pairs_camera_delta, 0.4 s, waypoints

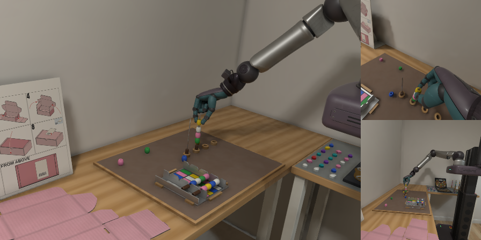R 70 -1 1316, -30 95 3, -82 -27 50, 4, tips 16 33 124, 16 59 125, 7 44 63, -10 42 56, -22 42 51. Base. Camera 593, 9 -93 -35

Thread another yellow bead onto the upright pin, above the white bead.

position x=+0 y=+6 z=+1 rotation rx=-0.1 ry=+0.0 rz=-0.2 grip=-4 thumb thumb_x=+1 thumb_y=+14 thumb_z=-4 index index_x=+2 index_y=-15 index_z=-5 middle middle_x=+0 middle_y=+0 middle_z=+0 ring ring_x=+0 ring_y=+0 ring_z=+0 little little_x=+1 little_y=+0 little_z=+0 | base forward=+0 left=+0 turn_left=+0.0
